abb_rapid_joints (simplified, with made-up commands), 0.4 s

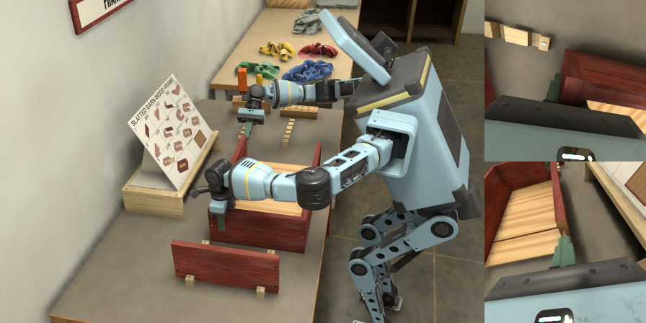R joints 98 10 -58 51 112 -73 -73, 630 35 117, -13 85 -51, 99 16 1, 0. L joints 122 71 -100 83 -88 82 21, 511 529 73, 0 0 -100, 17 -99 0, 19. Torso joints 368. Base. Camera -59 1610 1117, 35 -76 -55, -92 -39 -3
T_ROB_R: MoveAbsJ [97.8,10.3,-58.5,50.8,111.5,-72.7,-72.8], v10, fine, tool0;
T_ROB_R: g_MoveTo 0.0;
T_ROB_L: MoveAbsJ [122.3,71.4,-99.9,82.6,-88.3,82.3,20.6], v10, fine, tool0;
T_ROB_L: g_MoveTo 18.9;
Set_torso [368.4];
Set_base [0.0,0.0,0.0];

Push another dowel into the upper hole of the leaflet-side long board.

T_ROB_R: MoveAbsJ [98.5,8.9,-60.3,50.3,112.7,-70.8,-72.4], v40, fine, tool0;
T_ROB_R: g_MoveTo 0.1;
T_ROB_L: MoveAbsJ [122.3,71.0,-99.8,83.3,-88.3,82.3,21.6], v20, fine, tool0;
T_ROB_L: g_MoveTo 0.1;
Set_base [0.0,-0.1,0.0];
